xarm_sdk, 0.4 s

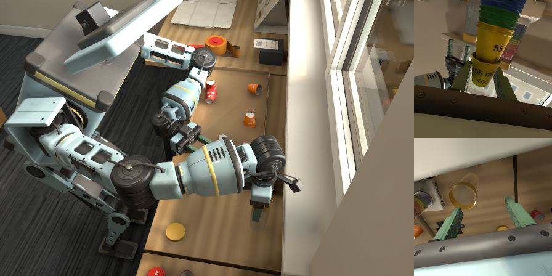R 658 -301 173, -1 1 -100, 0 -100 -1, 78. L 490 -105 134, 88 -47 0, 47 88 -1, 41. Base. Camera 614 -846 1002, -12 67 -73, 98 17 0
right.set_servo_cartesian([658.4, -301.4, 172.9, -179.5, 0.3, 0.2])
right.set_gripper_position(607)
left.set_servo_cartesian([489.6, -104.9, 133.8, -96.3, 89.6, -124.1])
left.set_gripper_position(316)
base.move(0.0, 0.0, 0.0)

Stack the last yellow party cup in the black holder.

left.set_servo_cartesian([489.0, -105.2, 100.7, -94.1, 89.6, -121.8])
left.set_gripper_position(314)
base.move(0.0, 0.2, 0.0)
